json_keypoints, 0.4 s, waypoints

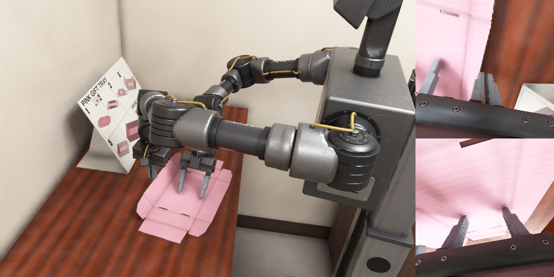R 468 27 17, 1 55 -83, -100 2 0, 66. L 604 36 49, 4 -11 -99, 100 -2 4, 5. Base. Camera 166 918 830, 23 -81 -54, -95 -31 6
{"right": {"points": [466.7, -39.8, 117.1, 510.6, 26.0, 17.1, 424.8, 27.3, 17.2]}, "left": {"points": [599.2, 48.1, 168.5, 616.1, 35.3, 49.7, 591.3, 35.7, 48.7]}, "base": [0.0, 0.0, 0.000]}

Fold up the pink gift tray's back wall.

{"right": {"points": [468.0, -39.0, 113.4, 511.8, 25.6, 12.6, 425.9, 26.2, 12.3]}, "left": {"points": [552.4, 66.8, 167.1, 569.1, 37.6, 51.1, 540.9, 38.3, 50.3]}, "base": [0.1, 0.0, 0.000]}
